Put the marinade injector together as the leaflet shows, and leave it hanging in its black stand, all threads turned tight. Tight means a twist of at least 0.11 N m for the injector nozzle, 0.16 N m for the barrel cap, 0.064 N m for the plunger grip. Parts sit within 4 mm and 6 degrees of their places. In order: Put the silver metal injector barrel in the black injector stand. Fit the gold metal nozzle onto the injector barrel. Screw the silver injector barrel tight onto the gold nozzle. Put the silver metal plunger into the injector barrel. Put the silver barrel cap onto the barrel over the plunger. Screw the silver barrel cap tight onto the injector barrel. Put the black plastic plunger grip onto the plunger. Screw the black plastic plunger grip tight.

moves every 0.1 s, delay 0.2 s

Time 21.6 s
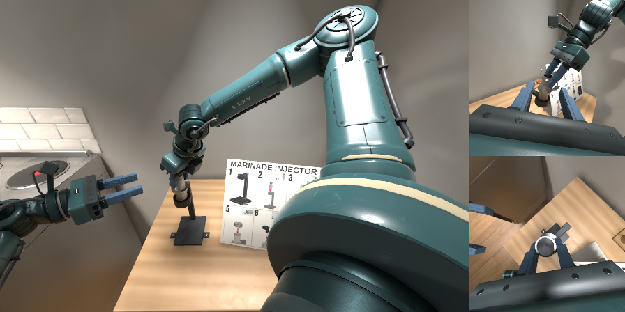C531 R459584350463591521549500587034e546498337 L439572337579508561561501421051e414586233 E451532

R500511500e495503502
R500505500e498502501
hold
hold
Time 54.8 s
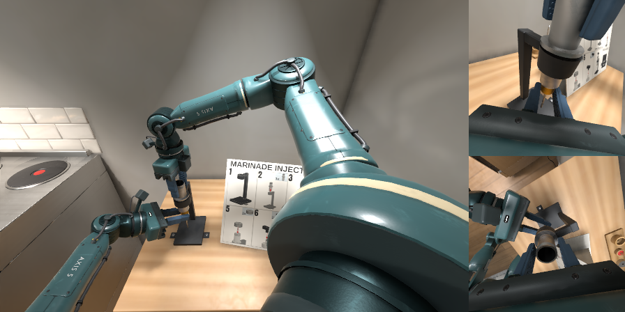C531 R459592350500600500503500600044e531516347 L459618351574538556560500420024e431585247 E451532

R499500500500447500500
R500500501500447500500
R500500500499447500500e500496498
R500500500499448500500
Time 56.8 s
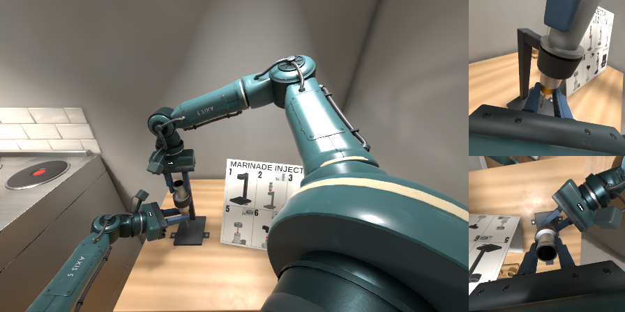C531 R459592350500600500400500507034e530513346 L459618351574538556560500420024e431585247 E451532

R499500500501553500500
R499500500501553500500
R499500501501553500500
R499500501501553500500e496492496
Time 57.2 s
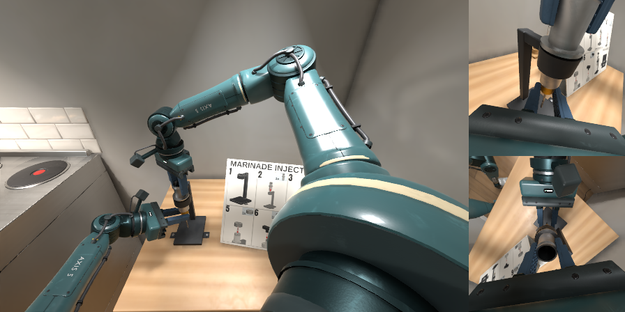C531 R459592350500600500434500575034e529509344 L459618351574538556560500420024e431585247 E451532

R499500501501553500500
R499500501501552500500e499498499
R499500501502552500500
R499500502502553500500e500501501
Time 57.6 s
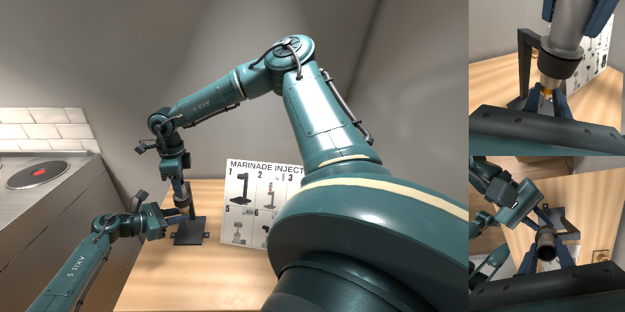C531 R459592350500600499497501600034e527507343 L459618351574538556560500420024e431585247 E451532

R499500501502553500500e500501501
R499501502501553500500e501503502
R499500502501553500500e499500499
R499500502502553499500e499500500
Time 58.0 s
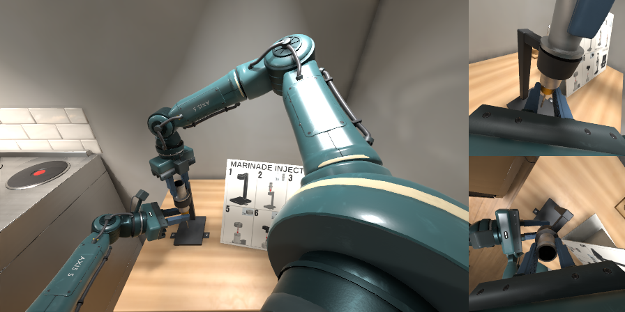C531 R459592350500600499575500566034e528507343 L459618351574538556560500420024e431585247 E451532

R499500502502553499500e499500500
R500500502501553500500
R500501502501553500500e499499499
R500500502501552499500e500502501
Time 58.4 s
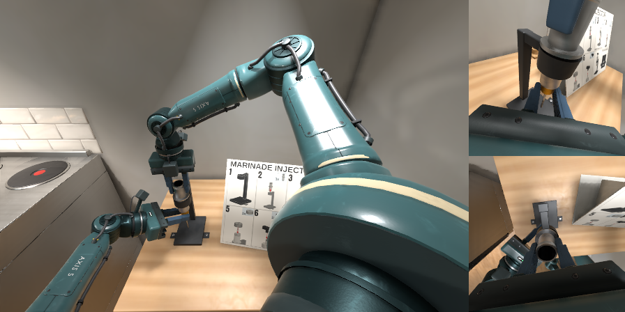C531 R459592350500600500600500503034e527507343 L459618351574538556560500420024e431585247 E451532

R500500502501552499500e500503502
R500500501501553499500
R500500501501549499510e496493496
R500500501501531499509
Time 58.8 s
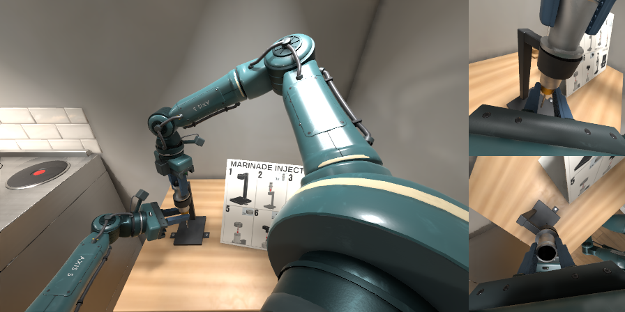C531 R459592350500600499566500425034e527506343 L459618351574538556560500420024e431585247 E451532

hold
hold
R500500500500496500500
R500500500500478500500
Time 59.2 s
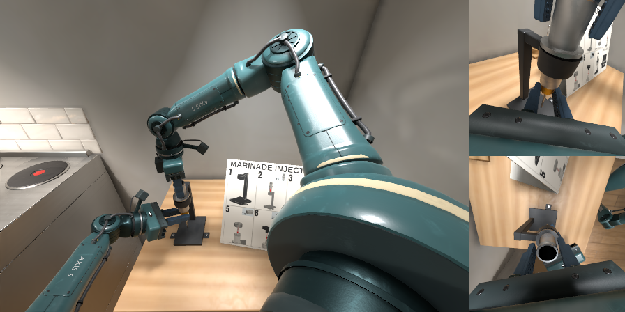C531 R459592350500600500534500406043e526505342 L459618351574538556560500420024e431585247 E451532

R500500500500459500500
R500500500500449500500e506511506
R500501499499448500500
R500501500499448500500
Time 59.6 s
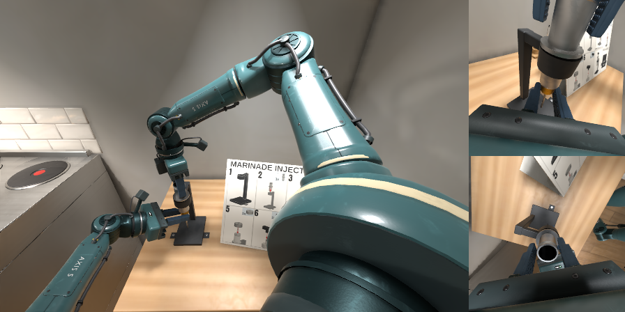C531 R459592350500600500561500421043e527507343 L459618351574538556560500420024e431585247 E451532

R500500500500447500500e505510505
R500499500500447500500
R501500500499447500500
R500500500499448500500
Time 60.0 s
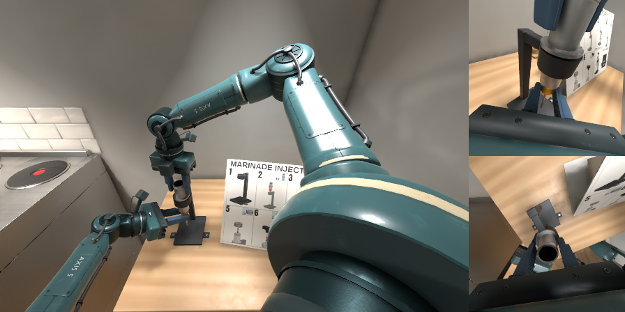C531 R459592350500600500600500497043e530512345 L459618351574538556560500420024e431585247 E451532

R500500500500448500500e504509504
R500500500500448500500
R500500500499447500500
R499500500499447500500e500500500
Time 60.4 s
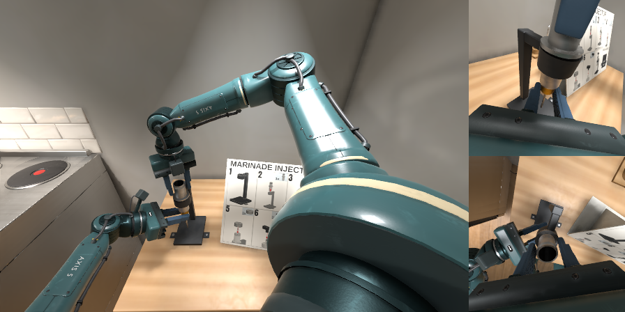C531 R459592350500600500579499561043e530514347 L459618351574538556560500420024e431585247 E451532

R500500500500448501500
R500500500500447501500
R500500500499447500500e500500500
R500500500499448499500
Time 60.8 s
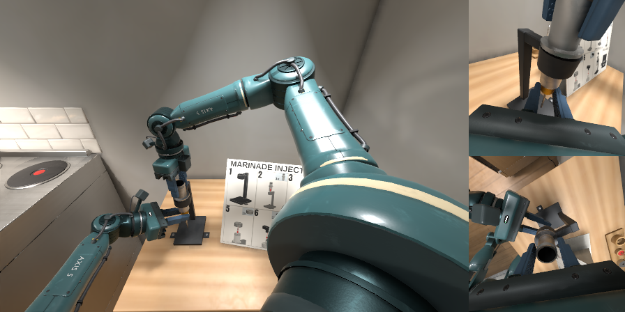C531 R459592350500600501513499599043e531515347 L459618351574538556560500420024e431585247 E451532

R499500499500448500500
R500500500500447500500
R500500500499447500500e499497499
R500500500499448500500
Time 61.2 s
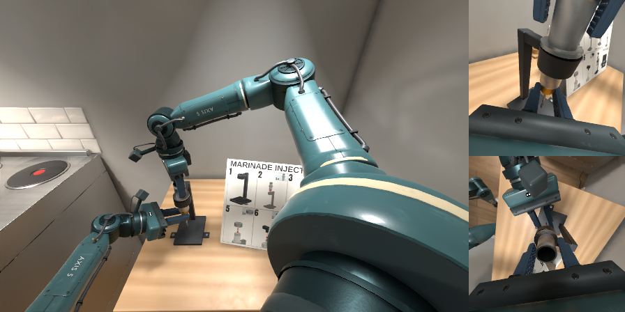C531 R459592350500600501432500573043e531516347 L459618351574538556560500420024e431585247 E451532

R500499500499448500500
R500500500500447500500e500498499
R500500500500451500500
R500500499500469500500
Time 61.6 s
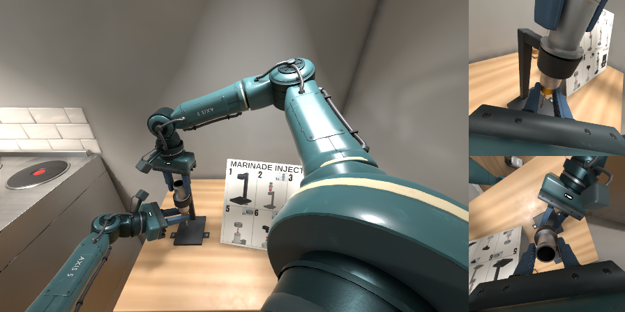C531 R459592350500600500401500513043e531516347 L459618351574538556560500420024e431585247 E451532

hold
R500500500500498500500
R500500500500500500460
R500500500500500500460
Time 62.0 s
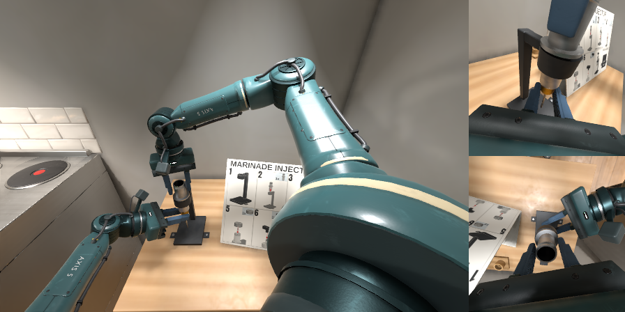C531 R459592350500600501406500467043e531516347 L459618351574538556560500420024e431585247 E451532

R500500500500500500460
hold
hold
hold
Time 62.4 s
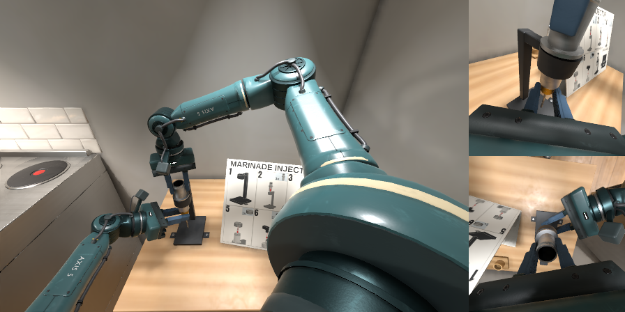C531 R459592350500600500406500466034e531516347 L459618351574538556561500420024e431585247 E451532

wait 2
R500500500500523499500
R500500500500546499500
R500500500501555500500
R500500500501556500500
R500500500500556500500e496493497
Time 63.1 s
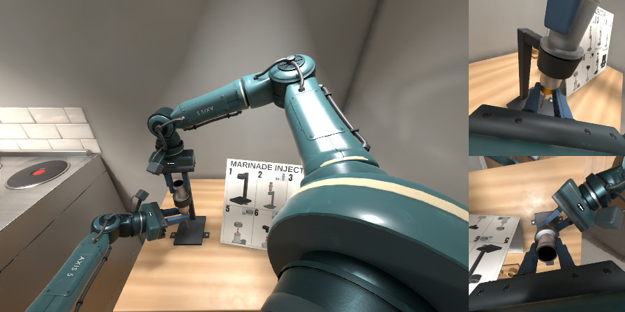C531 R459592350500600500400500499034e530514346 L459618351574538556560500420024e431585247 E451532

R499500501501555500500
R499500501501556500500
R499499501501556500500
R499499501501556500500e496491495
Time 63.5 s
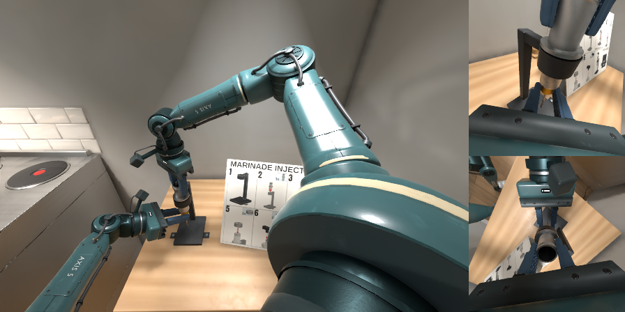C531 R459592350500600500439500579034e528509344 L459618351574538556560500420024e431585247 E451532

R499500501501555500500e500499499
R499500501502556500500e500499499
R499500501502556500500e500499499
R499500501502555500500e499498499
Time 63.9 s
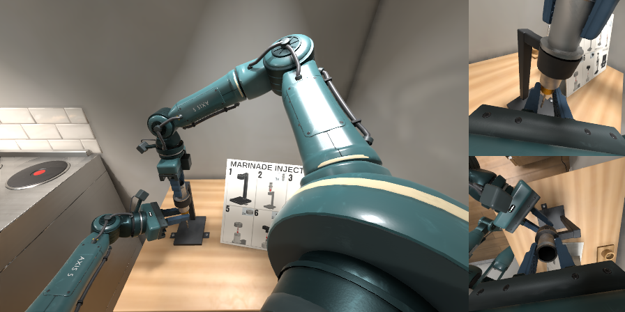C531 R459592350500600499507501600033e527507343 L459618351574538556560500420024e431585247 E451532

R499500502502555500500e500500500
R500500502502556500500e500499500
R500500502502554500500e500500500
R500500502502541500500e501502501
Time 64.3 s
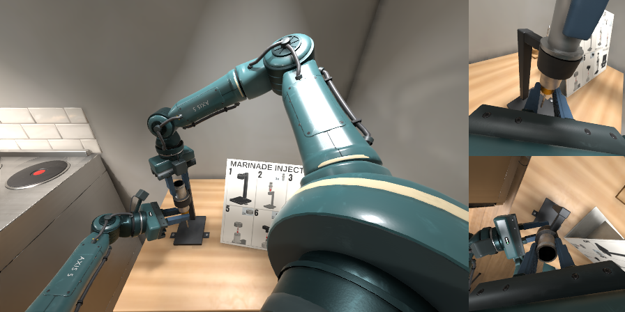C531 R459592350500600499584500554033e527507343 L459618351574537556561500420024e431585247 E451532

R500500502501528499500
R500500502501522499500
R500500501501521500500
R500500501502521500500
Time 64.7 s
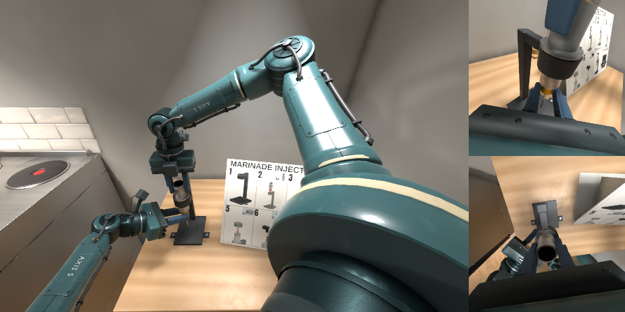C531 R459592350500600499600500505033e528507343 L459618351574538556560500420024e431585247 E451532

R500500501501521499500e500501501
R500500502501520499500e502506504
R500500502501520499500
R500500501501520499500
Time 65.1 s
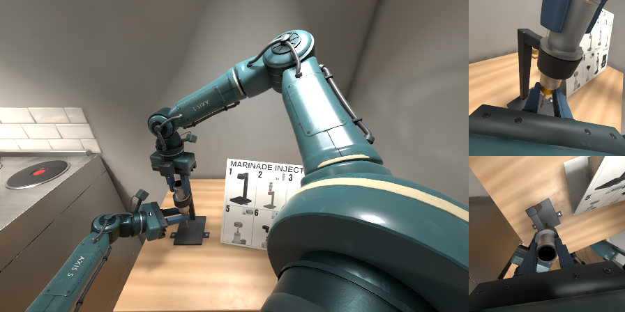C531 R459592350500600499596500473033e527506343 L459618351574537556560500420024e431585247 E451532

R500499501501521499500
R500500501501521500500e500500500
R500500501501521500500e503506503
R500500501501520499500
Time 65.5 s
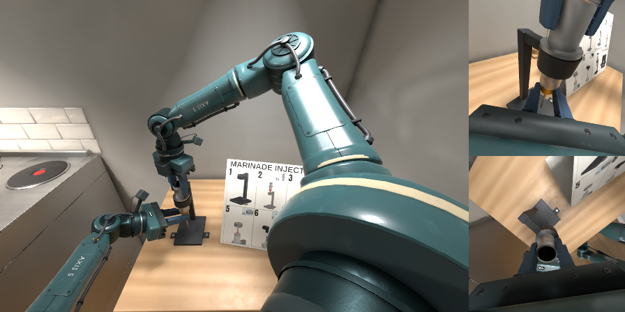C531 R459592350500600499581500442033e527506343 L460618351574537556560500420024e431585247 E451532

R500500501501520499500
R500499501501515500500
R500500500500494500500 L500500500500500500500
hold
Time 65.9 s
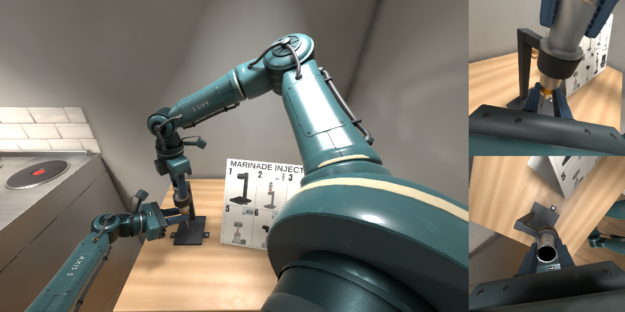C531 R459592350500600499564500423033e527507343 L459618351574538556560500420024e431584247 E451532

hold
hold
hold
R500499499500506500500
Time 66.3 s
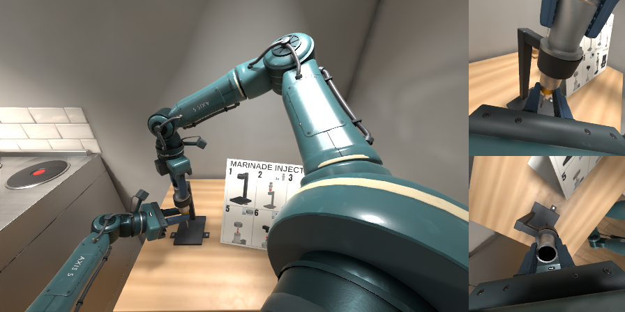C531 R459592350500600500567500426033e527507343 L459618351574538556560500420024e431585247 E451532

R500499499500512500500
R500499500500510500500
hold
hold
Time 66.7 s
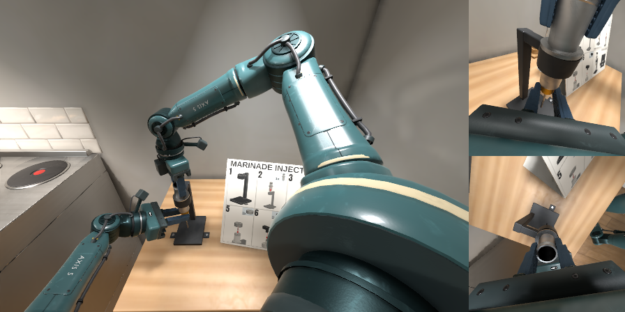C531 R459592350500600500559500419033e527506342 L460618350575538555559500420024e432584247 E451532

R500500500500501500513
L500501500500499500522
R500500500 L500501500
hold
